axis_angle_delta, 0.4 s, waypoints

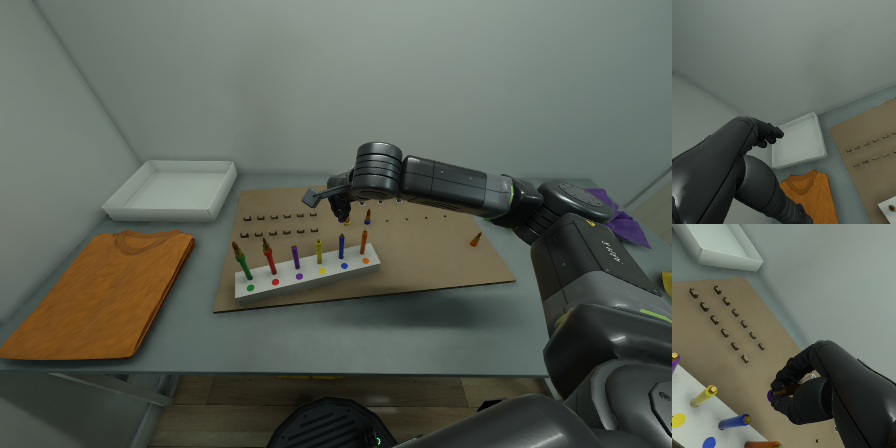R 485 -164 975, 7 -8 -99, 99 13 6, 4, tips 15 38 125, 24 54 125, 6 58 126, -10 42 56, -22 42 51. L 524 152 1371, 0 0 -100, -100 0 0, 96, tips 15 12 123, 21 -106 124, 4 -106 125, -13 -107 122, -28 -104 102. Base. Head -17 44. Camera 95 -25 1373, 66 -21 -72, -29 -96 1

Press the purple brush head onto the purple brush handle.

right position: -2.7 9.8 2.1; rotation: -0.01 0.00 1.00 7.9; gripper: 0.0; thumb: 0.0 1.3 -0.4; index: -0.1 -0.3 -0.1; middle: 0.0 -0.8 -0.4; ring: -0.1 0.2 -0.1; little: 0.1 -0.1 0.0
left position: 0.0 0.1 0.0; rotation: -0.32 -0.79 0.52 0.1
base: 0.0 0.0 0.0
head: -0.7 0.0
